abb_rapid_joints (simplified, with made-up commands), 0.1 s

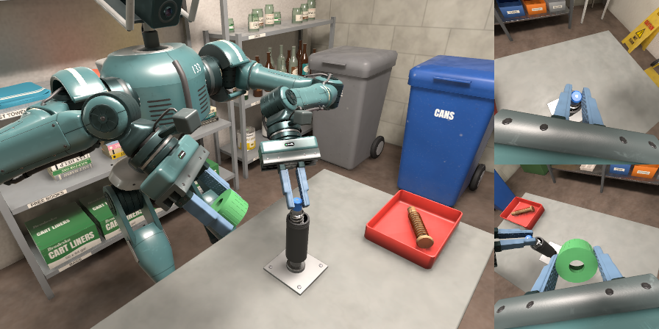R joints 87 63 -70 116 -98 64 -160, 515 -196 245, 58 40 -71, 57 -82 1, 57. L joints 80 26 -76 108 -131 67 47, 525 -35 180, 60 -45 -66, -61 -79 -2, 17. Torso joints 330. Base. Camera 805 -431 537, -63 60 -50, 71 70 -4
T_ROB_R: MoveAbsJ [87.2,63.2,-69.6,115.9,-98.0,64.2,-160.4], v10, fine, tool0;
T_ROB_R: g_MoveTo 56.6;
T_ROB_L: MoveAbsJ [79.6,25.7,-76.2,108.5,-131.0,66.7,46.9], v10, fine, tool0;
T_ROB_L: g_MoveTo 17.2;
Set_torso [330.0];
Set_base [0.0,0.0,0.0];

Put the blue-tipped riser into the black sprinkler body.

T_ROB_R: g_MoveTo 47.0;
T_ROB_L: MoveAbsJ [79.2,25.9,-76.4,108.4,-131.1,66.0,46.4], v40, fine, tool0;
T_ROB_L: g_MoveTo 36.2;
